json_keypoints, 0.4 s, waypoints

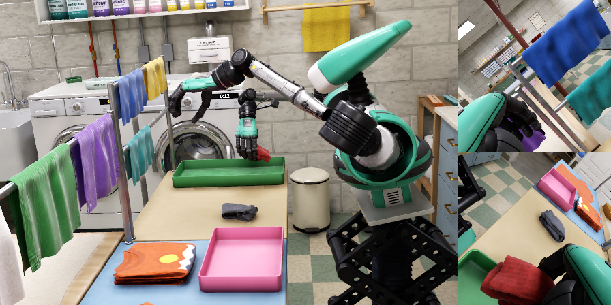R 394 -285 103, 0 1 -100, 5 100 1, 12, tips 15 32 125, 21 60 125, 4 58 125, -13 54 122, -28 55 109. L 556 175 371, 41 -10 -91, -88 22 -42, 32, tips 15 -23 124, 21 -70 125, 4 -71 126, -12 -71 122, -27 -74 109. Base. Camera 369 1550 675, 6 -96 -29, -100 -4 -8
{"right": {"points": [394.2, -285.6, 222.8, 393.5, -301.0, 102.7, 395.1, -268.7, 102.9], "thumb": [15.0, 31.7, 124.6], "index": [21.1, 59.8, 125.2], "middle": [4.2, 58.4, 125.1], "ring": [-12.8, 53.9, 122.0], "little": [-27.6, 55.4, 109.2]}, "left": {"points": [507.5, 187.1, 479.5, 533.2, 180.8, 359.6, 579.3, 169.1, 381.5], "thumb": [14.6, -23.3, 124.3], "index": [20.9, -70.5, 125.5], "middle": [3.9, -70.9, 125.6], "ring": [-12.3, -71.4, 121.8], "little": [-27.3, -73.6, 109.3]}, "base": [0.0, 0.0, 0.000]}

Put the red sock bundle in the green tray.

{"right": {"points": [369.5, -368.1, 201.2, 368.1, -383.0, 81.1, 369.7, -352.5, 81.2], "thumb": [15.2, 33.2, 124.3], "index": [21.1, 58.8, 125.0], "middle": [4.2, 57.8, 125.1], "ring": [-12.8, 54.4, 121.9], "little": [-27.5, 55.8, 109.2]}, "left": {"points": [507.6, 187.2, 479.4, 533.2, 181.0, 359.4, 579.7, 169.3, 381.5], "thumb": [14.7, -23.0, 124.3], "index": [20.9, -70.4, 125.5], "middle": [3.8, -70.3, 125.0], "little": [-27.2, -73.7, 109.3]}, "base": [0.0, -0.1, 0.000]}
